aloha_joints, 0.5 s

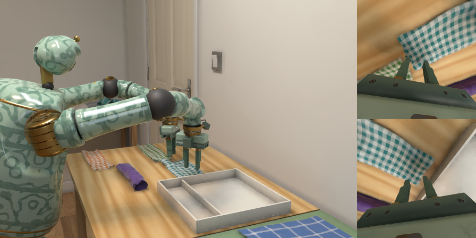R joints 123 16 -116 74 -94 88 -16, 623 -99 61, 0 2 -100, 65 -76 -1, 34. L joints 118 20 -109 74 -101 91 -16, 624 108 49, 0 -4 -100, -64 -76 4, 34. Torso joints 168. Base. Camera 64 -1299 521, 38 90 -21, 92 -39 -1
[2.058, 0.345, -1.904, 1.297, -1.765, 1.587, -0.279, 0.31, 2.148, 0.287, -2.021, 1.290, -1.639, 1.534, -0.271, 0.31, 0.168, 0.000, 0.000, 0.000]

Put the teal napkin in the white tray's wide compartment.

[2.076, 0.380, -1.905, 1.361, -1.748, 1.564, -0.614, 0.31, 2.163, 0.315, -2.015, 1.345, -1.635, 1.523, -0.616, 0.31, 0.168, 0.000, 0.000, 0.000]
